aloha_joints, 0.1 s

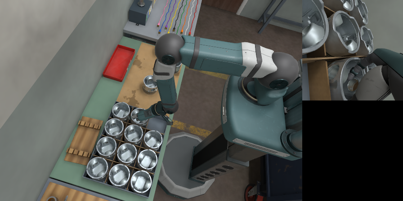R joints -5 86 113 -58 -37, 446 25 79, 17 -35 -92, 83 55 -5, 81, tips 15 -1 124, 21 65 125, 4 125 121. Torso joints 959. Base. Camera 391 491 1069, 3 -51 -86, -96 -27 12
[-0.085, 1.495, 1.968, -1.018, -0.643, 0.85, 0.015, -0.001, 0.124, 0.021, 0.065, 0.125, 0.004, 0.125, 0.121, 0.959, 0.000, 0.000, 0.000]

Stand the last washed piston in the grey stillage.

[-0.082, 1.434, 2.030, -1.018, -0.646, 0.85, 0.015, -0.001, 0.124, 0.021, 0.065, 0.125, 0.004, 0.126, 0.121, 0.959, 0.000, 0.000, 0.000]
